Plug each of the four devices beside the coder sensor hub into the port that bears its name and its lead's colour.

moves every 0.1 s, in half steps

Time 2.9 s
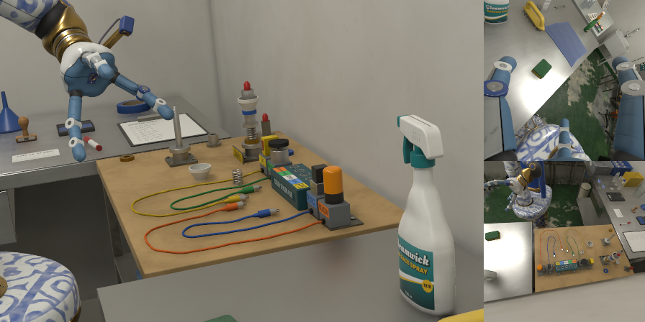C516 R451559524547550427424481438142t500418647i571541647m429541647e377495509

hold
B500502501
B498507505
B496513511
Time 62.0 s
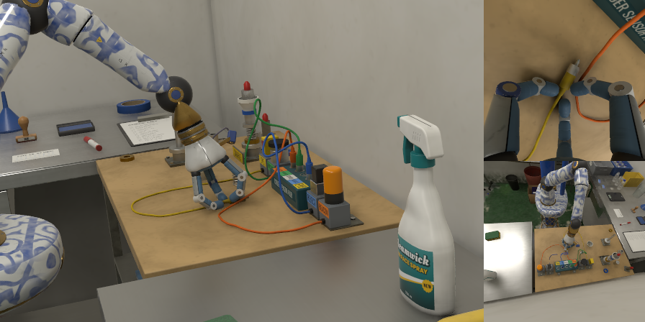C516 R480635634534594492526483405019t500482632i516509633m485509632e394526629

R500502500t500511494i486492490m513492490
Rt500515491i482489485m518489485
Rt500509495i490493493m510494493
Rt500504499i498495499m503498500
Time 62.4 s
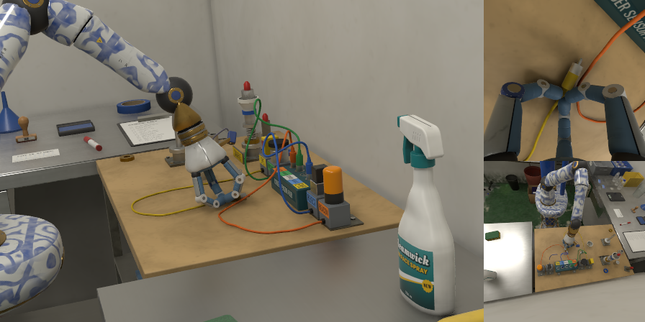C516 R480635634534594492526483405003t500489629i506507627m493504627e395527629

Rt500505499i497495499
Rt500506498i496494497m505497498
Rt500507497i495494496m506497497
Rt500507496m506496496
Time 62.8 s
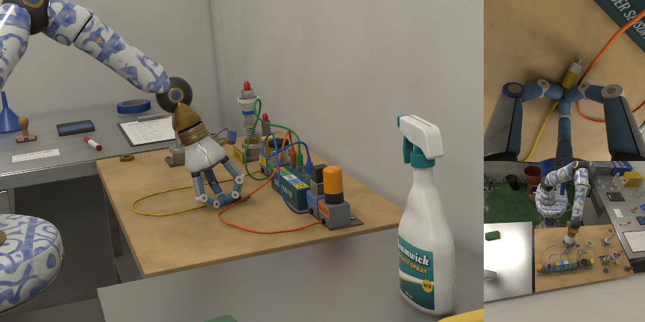C516 R480635634534594492526483405003t500489631i506507630m493504629e395527629

Rt500508496i494493495
Rm507496496
R501496499
R501488499
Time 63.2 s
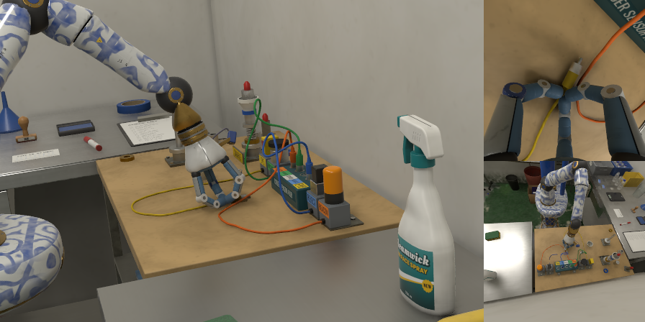C516 R480635634534594492526483405002t500489632i506507630m493504630e395526629

R499478499
R499470499
R500466500
R501464501
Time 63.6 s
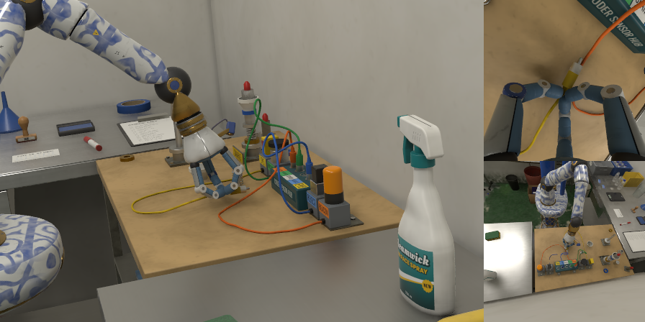C516 R480629634534594492526483405002t500489632i506507630m493504630e392524627

R500470500
hold
hold
hold
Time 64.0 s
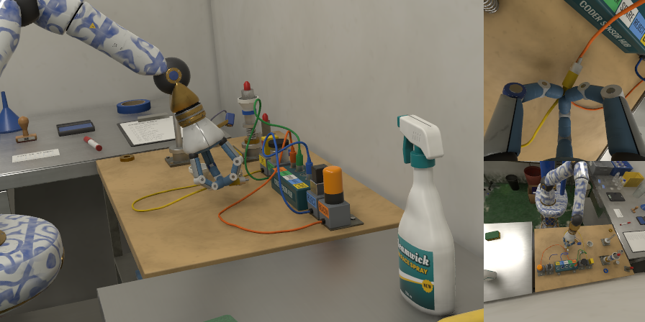C516 R480625634534594492526483405002t500489632i506507630m493504630e391522626

R500492500508508497500
R499484499516518493500
R501476496524532487500
R503472497533542485500
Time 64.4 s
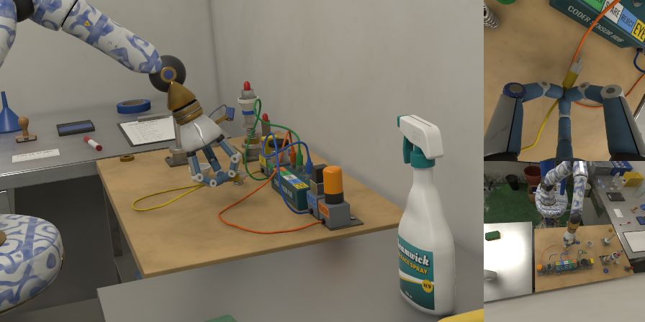C516 R480622634538592498512493401002t500489632i506507630m493504630e389519624

R504470496538546485500t500509494i492492493m509495494
R508470494541550485500t500511493i490491491m511493492
R511474494541552485500t500513491i488489488m513492489
R511478494542552486500t500515490i486488486m515491487
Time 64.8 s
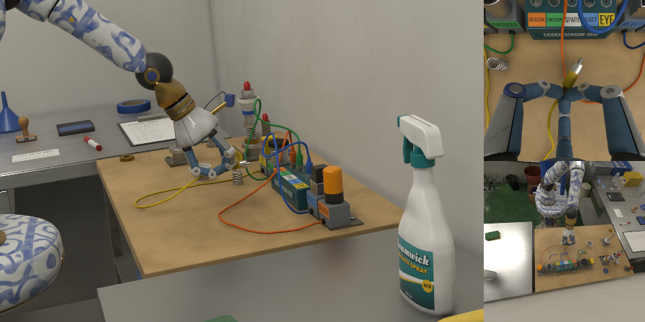C516 R482616634550586508476523406002t500489632i505507630m494504630e386513618

R513478493542550489500t500516488i484487483m517490484
R516480493544550490500t500518486i482486481m519489482
R517484494545550492500
R517486494545550492500
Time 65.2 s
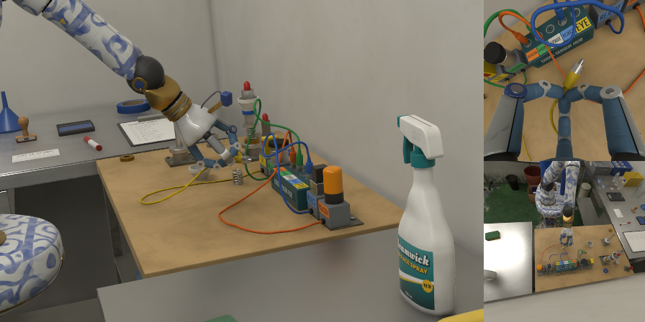C516 R486611633561578515447554434001t500490632i505507630m494504630e388508609

R518484493545548492500t500518486e547478414
R521482493547548493500t500515489i486487485m516491486
R523482497550546493500t500511492i490490490m512493491
R523486497550544493500t500509494i493491493m509495494
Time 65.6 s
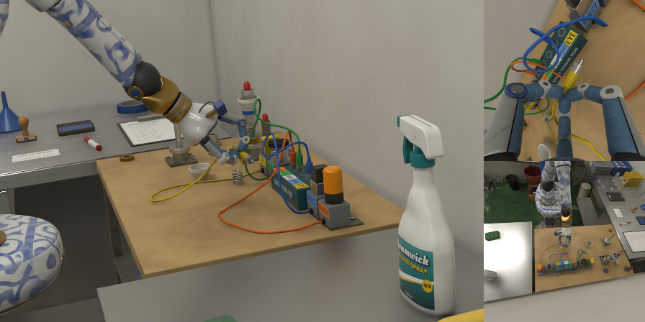C516 R490608631571568516435573479001t500490632i505507631m494504630e397505594

R524488496552542493500
R524492496552542493500e537508466
R527494496551540494500e544512459
R527496496547536496500t500510493i492491492m509494493e560522438
